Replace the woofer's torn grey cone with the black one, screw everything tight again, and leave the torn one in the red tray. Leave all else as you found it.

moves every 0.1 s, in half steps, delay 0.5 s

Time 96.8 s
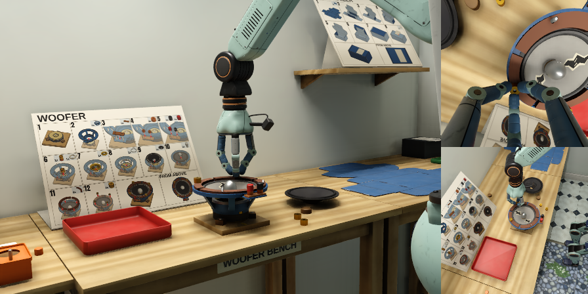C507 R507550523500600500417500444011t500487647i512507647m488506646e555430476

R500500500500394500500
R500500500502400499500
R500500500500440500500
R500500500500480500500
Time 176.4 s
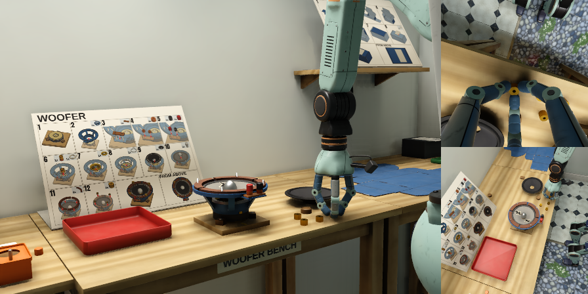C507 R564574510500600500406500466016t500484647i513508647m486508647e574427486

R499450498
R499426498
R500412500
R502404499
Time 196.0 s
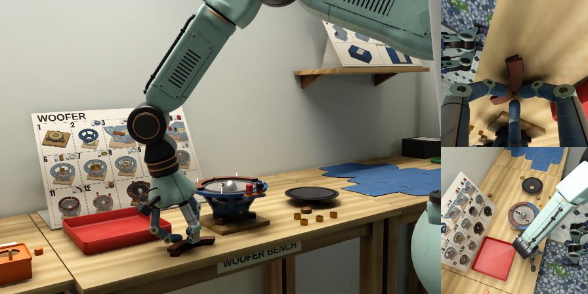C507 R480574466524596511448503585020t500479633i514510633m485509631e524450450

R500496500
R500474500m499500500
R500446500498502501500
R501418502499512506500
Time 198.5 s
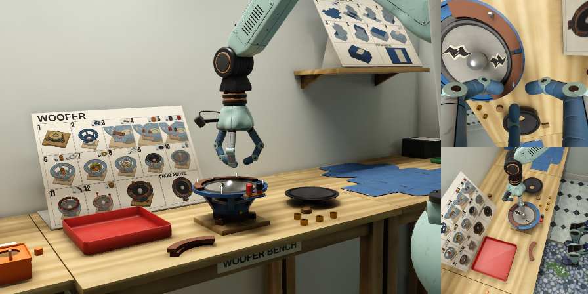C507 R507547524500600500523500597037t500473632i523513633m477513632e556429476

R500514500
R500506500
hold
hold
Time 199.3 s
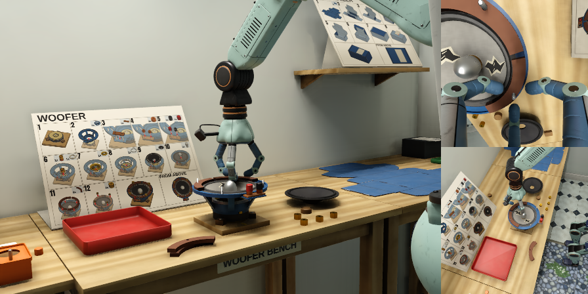C507 R507555523500600500523500597037t500473632i523513633m477513632e554433478

Rt500503500m504498500
Rt500503500i502501500m504498500
Rt500503500m504498500
Rt500504500m504498500
Rt500500499i499499499m501499499
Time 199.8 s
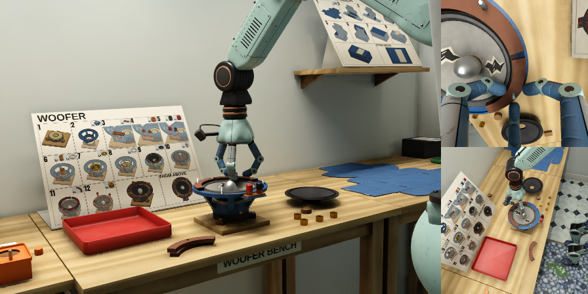C507 R507555523500600500523500597028t500478632i518511633m480511632e554433478

Rt500501498i496497498m503497497
Rt500502498i495497498
Rm503497497
Rt500503499m503497498
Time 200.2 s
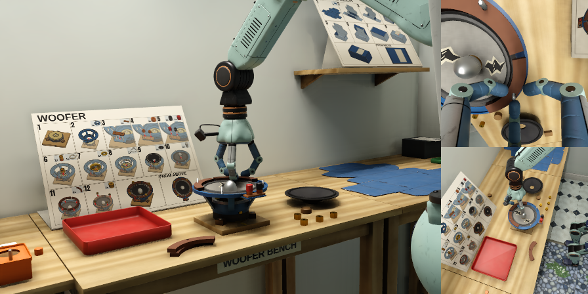C507 R507555523500600500523500597024t500481633i520512632m484509633e554433478

Rm503496498
Ri499498499
hold
hold
R500492500
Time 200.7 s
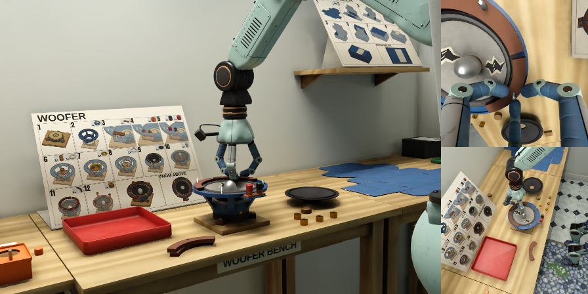C507 R507555523500600500523500597019t500481632i516510631m486509632e554433478

R500484500
R500482500
R500482500
R500478500
R500476500t500504498m501495499
R500486500
hold
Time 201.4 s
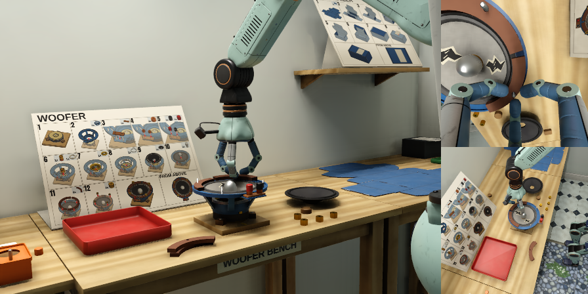C507 R507553523500600500523500597019t500481632i515509631m487509632e554432478

R500500500
hold
R497496495
R488474477498492501500
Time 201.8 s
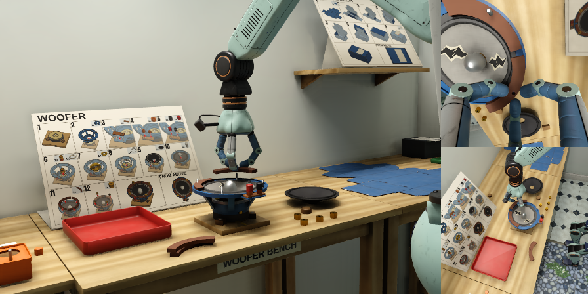C507 R507549523500600500523500597019t500481633i515509631m487509632e556430476

R476456451500480500500
R463464419500472500500
R451480396500466500500
R446494387500464500500
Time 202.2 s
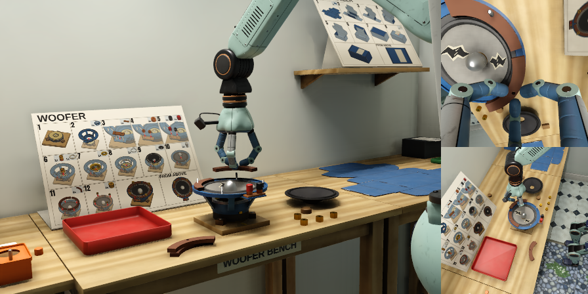C507 R507548523500600500523500597019t500481633i515509631m487509632e556430476

R444500384498464501500
R444500384497464499500
R447506389499466498500
R449528395498466501500i500498500
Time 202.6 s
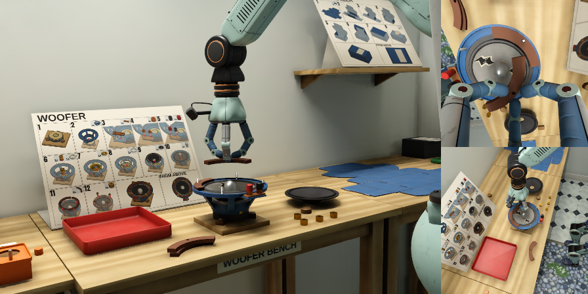C507 R501541510500600500507500600019t500481633i515509631m487509632e556424469

R453556407498464501500
R471588438498464501500
R485608469498466501500
R494602490498478501500i498500499m501495498
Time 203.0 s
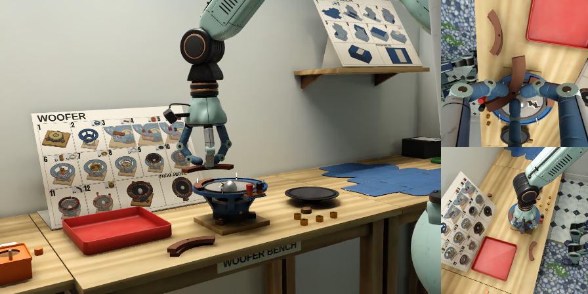C507 R489541485500600501480500598019t500481633i515509631m487509632e551422458

R499580498498490501500
R500554500501496502500
R500534500501498502500
R500516500
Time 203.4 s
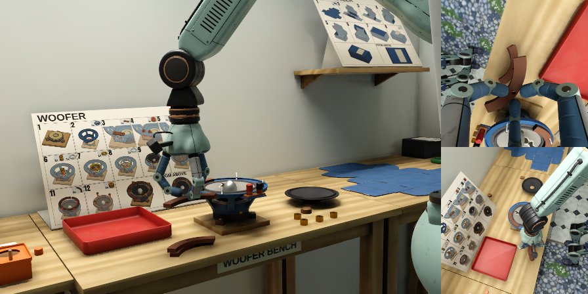C507 R481556467501600500454500589019t500481633i516508631m487508633e541428452

R501504502
hold
hold
R500498500
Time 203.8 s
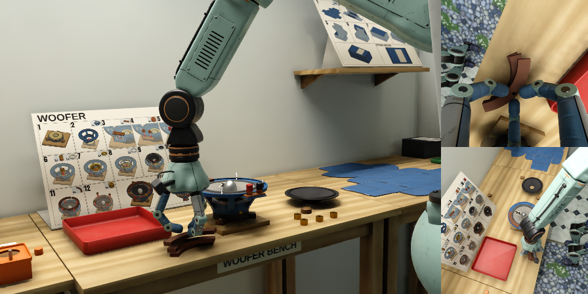C507 R480571466500600500447500585018t500481633i514508630m485508633e533439454

R500496500500498500500
R499496498500488500500
R499498498500476500500
R499500498500470500500
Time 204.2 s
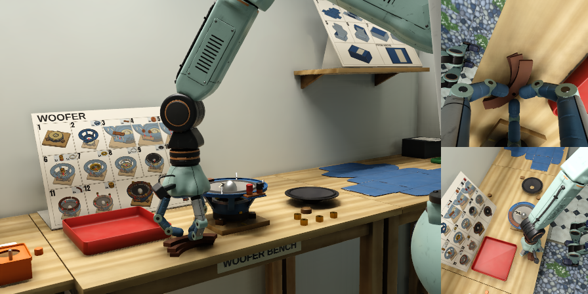C507 R480573466500600500447500585018t500481633i514508630m485508633e532440454

R499502498500470500500
R500502500500482500500
R500502500500494500500
R500502500
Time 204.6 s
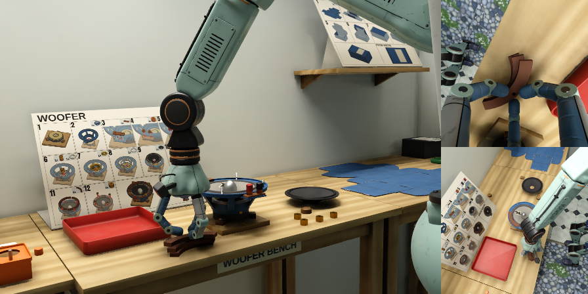C507 R480572466500600500442500581018t500481633i514508630m485508633e532439454

hold
hold
Rt500503498m502497497
Rt500501499m501499499
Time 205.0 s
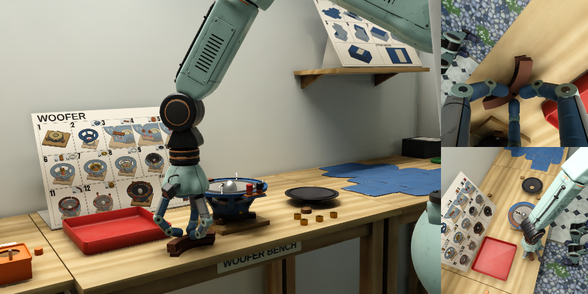C507 R480572466500600500429500570018t500481633i514508630m485508633e532439454

Rt500499500i501501500m499501500
Rt500496500i503502500m497502500
Rt500494500i505503500m495503500
Rt500493500i507504501m492505500
Ri506503502
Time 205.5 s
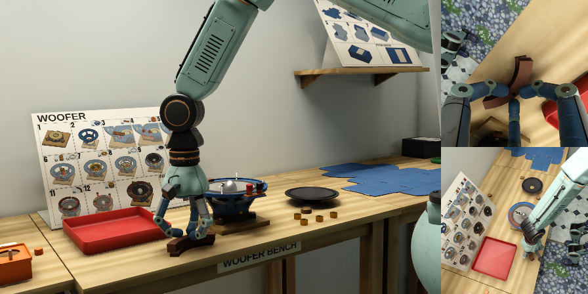C507 R480573466500600500429500570018t500482633i514508630m485508633e532440454

hold
hold
Ri502501501
R500496500i502501502
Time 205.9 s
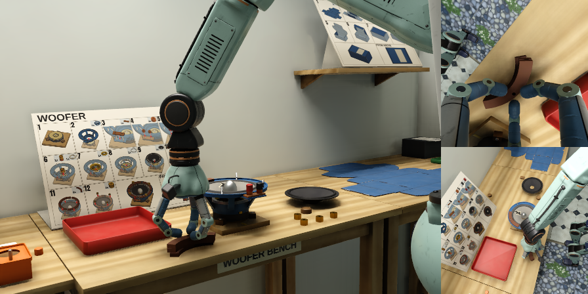C507 R480573466500600500429500570024t500478632i516510630m483510633e532440454

R500472500i503501502
R502442499500498500500i501501501
R503414501500488500500
R503396508500476500500i500500499
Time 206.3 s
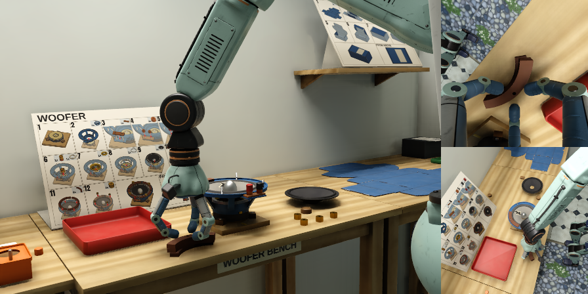C507 R480572466500600500429500570036t500473632i521512632m477513633e532440454

R502398534499470498500
R504418566501468497500
R506448596501466497500
R506478612499466498500
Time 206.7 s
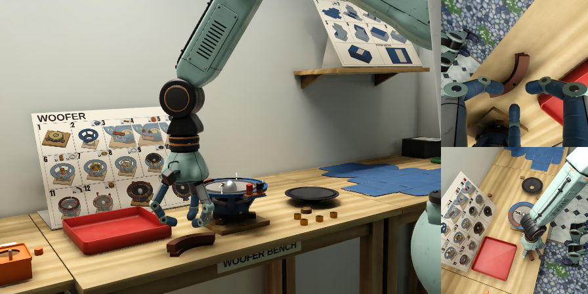C507 R480564466500600500427500569038t500473632i523513633m477514633e535435453

R509498620500468500500
R508508615502470499500
R507522597502474499500
R504532571501482502500
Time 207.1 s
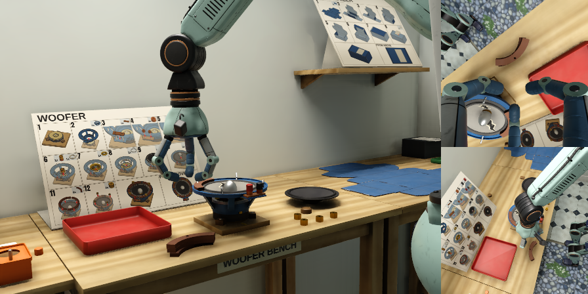C507 R481543476500600500413500550038t500473632i523513632m477514633e545425453

R502524537
R502508511502498499500
hold
R499500498
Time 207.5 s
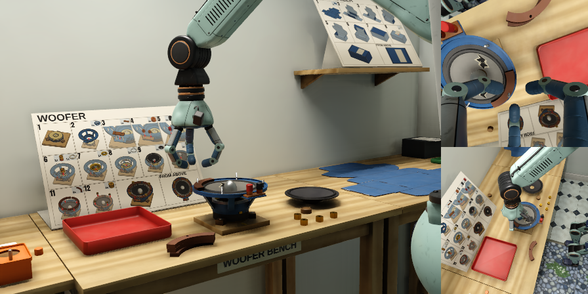C507 R482543502500600499404500528038t500473632i523513632m477514633e546430464

R499504498
R500520500
R500536500
R498538501
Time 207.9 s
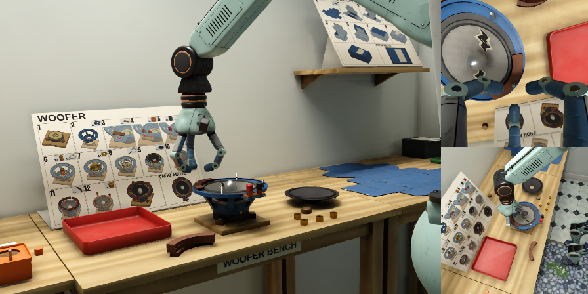C507 R483547509500600500402500522038t500473632i523513632m477514633e544435470

R500528500
R500514500
hold
hold
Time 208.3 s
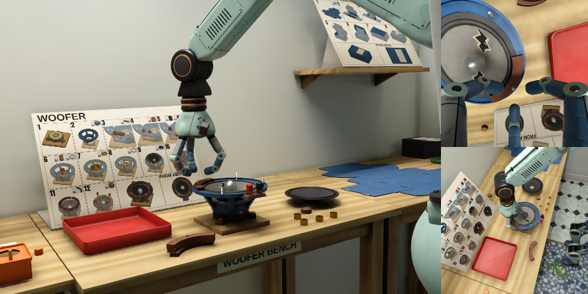C507 R483550508500600500402500522038t500473632i523513632m477514633e544436470

Rt500505500i496498500m505497500
hold
Ri496498500
Rt500503500i496498500m505497500
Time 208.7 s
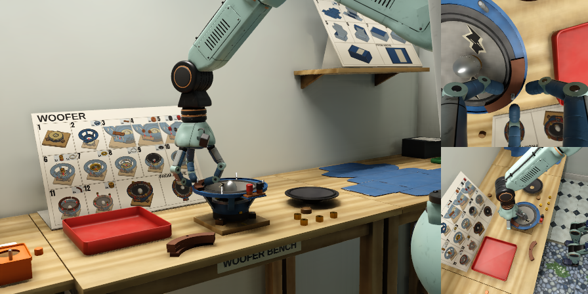C507 R483555508500600500403500522038t500473632i523513632m477514633e542439471

Ri496498500m505497500
Rt500503500i496498500
Rt500503500i496498500m505497500
Rt500504500i496497500m505497500
Rt500499500i496497500m500500499
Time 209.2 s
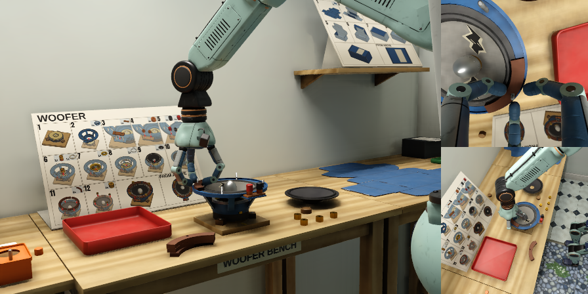C507 R483555508500600500403500522028t500478632i520511632m481511633e542439471

Rt500500499i500499499m502498498
Rt500503498i497498497m504496496
Rt500505498i497498497m505496497
hold
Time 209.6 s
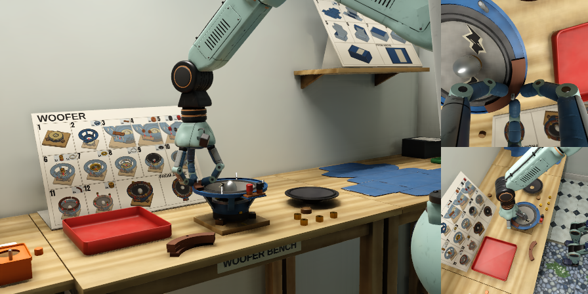C507 R483555508500600500403500522020t500481633i515509632m486509634e542439471

Rt500504498
R500494500i498497499m503496498
R500486500i499497499
R500480500
R500478500
R500478500
R500478500m501495498
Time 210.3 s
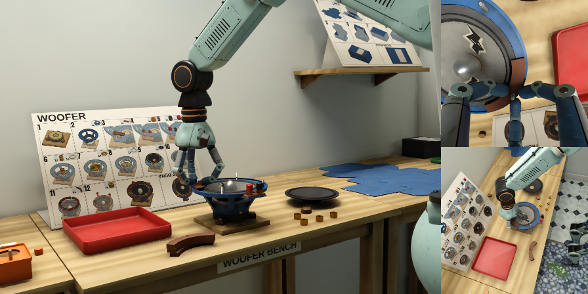C507 R483555508500600500403500522017t500481633i513509631m488509633e542439471

R500486500
hold
hold
R498476478500510500500
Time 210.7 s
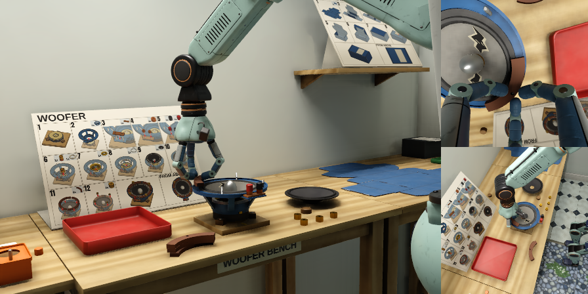C507 R483551508500600500403500522016t500480633i512508632m489508632e543437470

R496456453500522500500
R495462421500532500500t500505497i501497499m500496499
R492480397500538500500
R490496386500540500500
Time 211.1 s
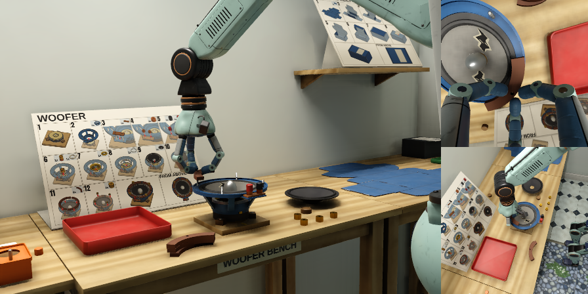C507 R483548508500600500402500522016t500480633i512508631m489508632e544436470

R491510388498540501500
R491536399498542501500
R493564417497542499500
R495588447497540499500
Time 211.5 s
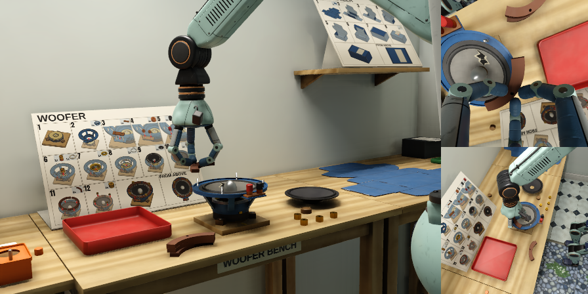C507 R482542498500600500407500536016t500480633i512508631m489508632e546429464

R497600473498536501500
R500584493501522502500
R500562500
R500542500
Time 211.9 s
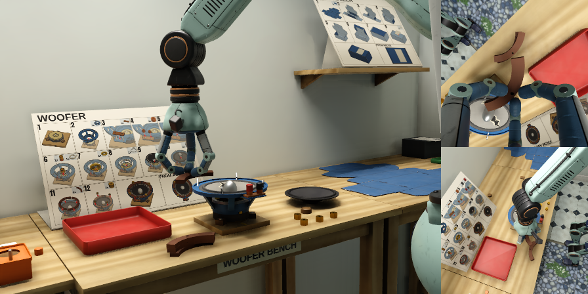C507 R480544474500600501423499564016t500480633i513508631m489508632e544425453

R500526500498500501500
R500514500
hold
hold
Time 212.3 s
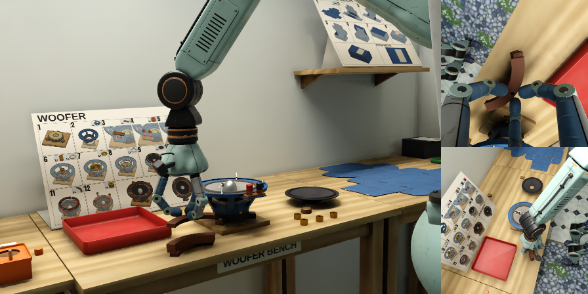C507 R480564466500600500441500581016t500480633i513508631m489508632e535434453

hold
hold
Rt500503498i500498500m500498499
Rt500500501i499500500m501500500
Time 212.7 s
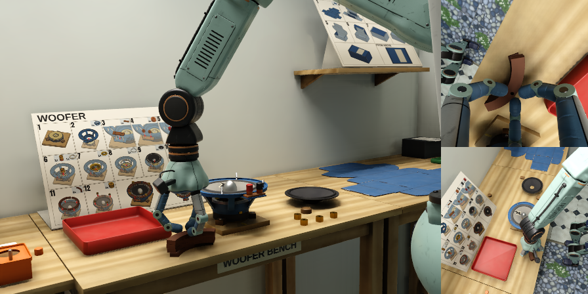C507 R480571466500600500442500581016t500480633i513508631m489508633e533439454

Rt500498500i502501500m498501500
Rt500495500i504502500m496502500
Rt500490499i509505500m489506500
Rt500494500i508504501m490505500
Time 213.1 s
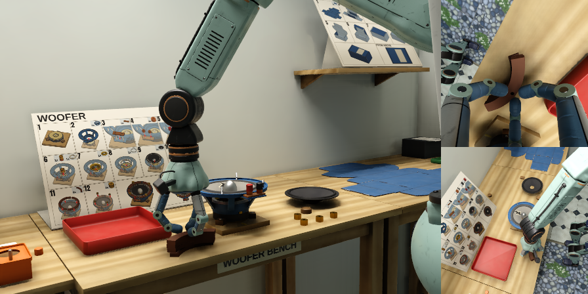C507 R480571466500600500441500581017t500480633i513508631m489508633e533439454

Rt500498500i506503501
hold
hold
Rm499500500
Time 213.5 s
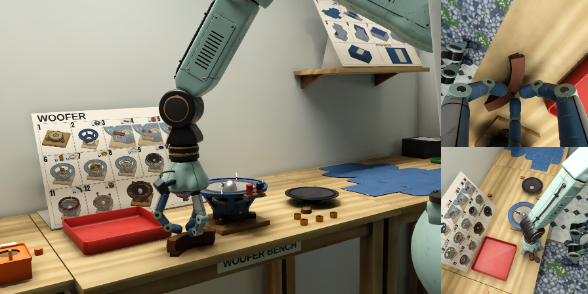C507 R480571466500600500441500581020t500478633i514509631m487509633e533439454

R500486500
R500460500
R500428500i501500500
R500400500
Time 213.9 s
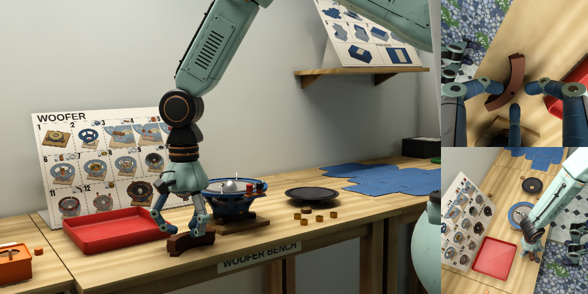C507 R480571466500600500441500581036t500473633i522513632m478514633e533439454

R502392499
R502402499
R500430500
R500468500
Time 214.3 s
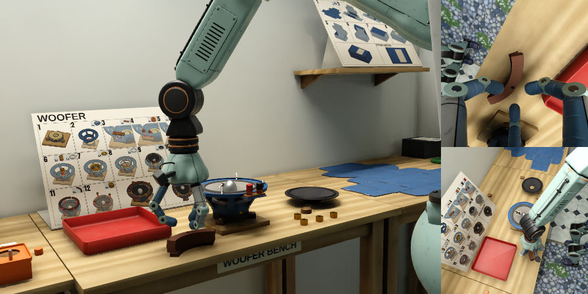C507 R480565466500600500441500581037t500473633i522513632m477514633e534436453

hold
hold
hold
Rt500498502i502501502m498501502
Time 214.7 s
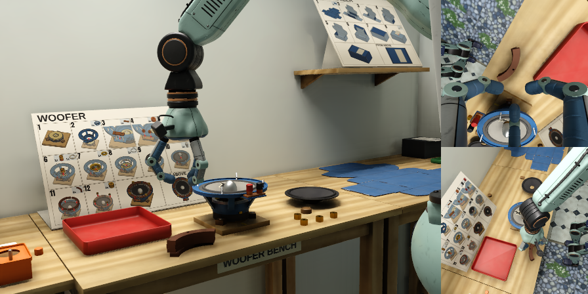C507 R480543466499600500441500581037t500473633i523513632m477514633e544424450

Rt500487510i512507510m488507510
Rt500466516i529517516m471517516
Rt500453511i539523512m461522512
Rt500461504i536521504m464520504
Rt500476498m477513498
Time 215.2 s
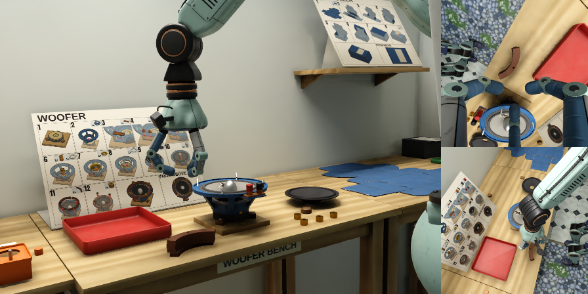C507 R480541466500600500441500581037t500473633i523513632m477514633e546422450

Rt500490498i511506498
hold
hold
R514500526500502500500t500512500i489494500m510494500
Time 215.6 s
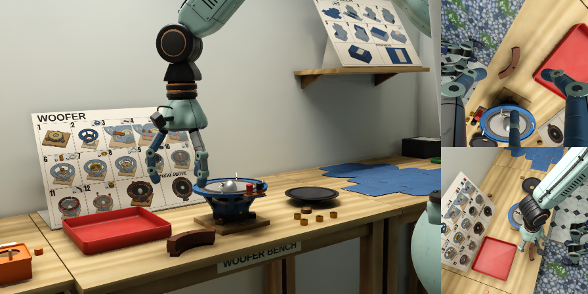C507 R480541466500600500441500581112t500434649i555532649m445532649e546422450

R532500555500504500500t500514500i489494500
R551500581500506500500t500512500i490495500m510494500
R561500597500506500500t500507499i491495499m509495499
R563502604502506499500t500505500i490494500m510495500
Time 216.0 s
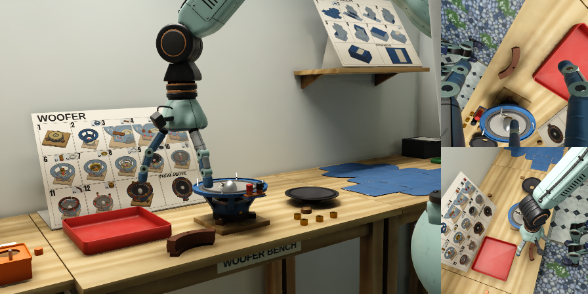C507 R480541466500600500441500581142t500419646i571541646m429541647e546422450

R563504600502508499500t500505500i490494500m510495500
R556514590t500505500i490494500m510494500
R542522568502506499500t500507500i490494500m510494500
R521518537t500508500i490494500m510494500
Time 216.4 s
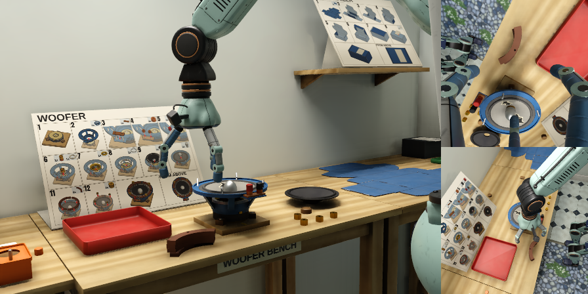C507 R488541480500600500444500583121t500432647i560535647m440534647e549421454

R506506510t500508500i490494500m510494500
R500500500t500508500i490494500m510494500
R500500500500500500500t500508500i490494500m510494500
Rt500509500i489494500m511494500
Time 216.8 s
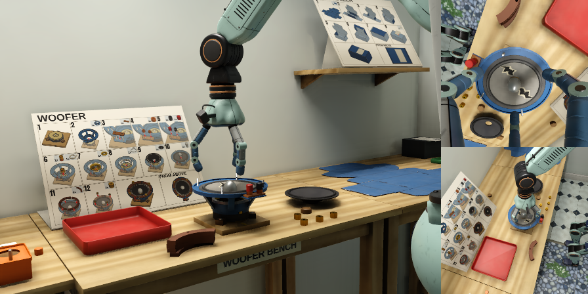C507 R501543501500600500448500585098t500439647i548528647m452528647e555421463

Rt500512500i490494500m510494500
Rt500512500i495497500m505497500
Rt500512500i496498500m504498500
Rt500508500i499500500m501499500
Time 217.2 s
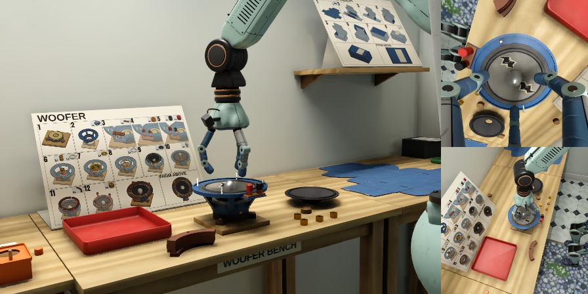C507 R502544504500600500449500586074t500449647i536521647m464521647e556423466

Rt500502499i494496498m507496498
Rt500505500i499499500m501499500
Rt500503499i496498499m504498499
Rt500503501i502501501m498501501
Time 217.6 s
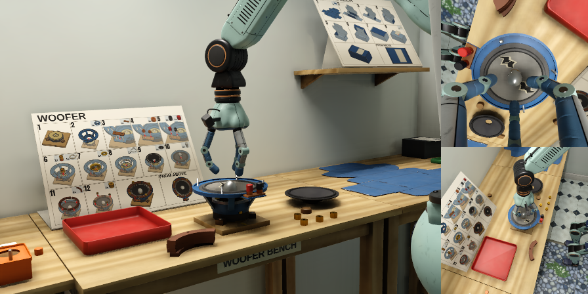C507 R502544504500600500449500586050t500462647i526515647m473515647e555423466

R500514500t500501499i498499499m502499499
R500542500t500501501i502501501m498501501
R500554500t500501500m498501500
R500546500
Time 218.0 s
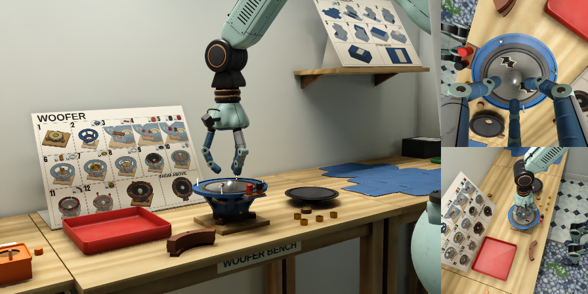C507 R502544504500600500449500586040t500469646i523513646m477513646e555423466

R500528500i501501500
R500512500
R500502500
hold
